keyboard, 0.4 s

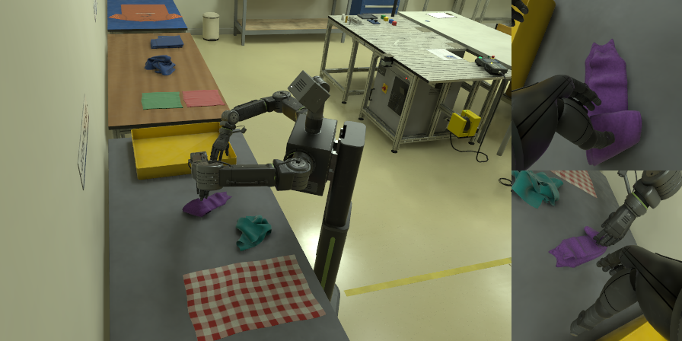R -89 1103 1711, 1 100 -1, -40 0 -92, 81, tips 12 -10 103, 18 88 105, 3 90 105, -11 90 102, -24 88 86. L -158 1167 1489, -7 90 -44, -18 -44 -88, 43, tips 12 -12 104, 18 -67 105, 3 -68 105, -10 -67 102, -24 -71 92. Base. Camera 1236, 4 56 83, 100 -6 0

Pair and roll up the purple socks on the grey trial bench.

R> s1 L> a7 r2 s43 i28 e9 l8 z11 index 0 -1 0 middle 0 -1 0 ring 0 -1 0
